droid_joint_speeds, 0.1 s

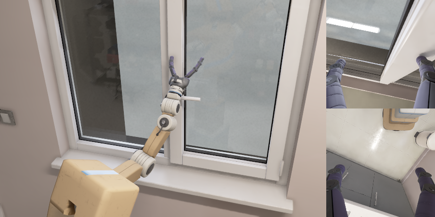R joints 144 32 -128 109 -71 40 68, 358 -280 1360, 0 0 -100, 0 100 0, 126, tips 0 -74 146, 0 74 147. L joints 56 50 10 76 18 -18 -79, 429 780 1741, 41 68 61, -79 60 -12, 126, tips 0 74 146, 0 -74 147. Torso joints 766. Camera 143 -685 2342, 10 86 -50, 99 -13 -3

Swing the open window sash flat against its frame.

[0.01, 0.01, 0.00, 0.02, 0.00, 0.00, 0.00, 0.00, 0.000, 0.000, 0.000, 0.000, 0.000, 0.000, -0.51, -0.09, 0.16, 0.47, 0.39, -0.34, -0.19, 0.00, 0.000, 0.000, 0.000, 0.000, 0.000, 0.000, 0.000]
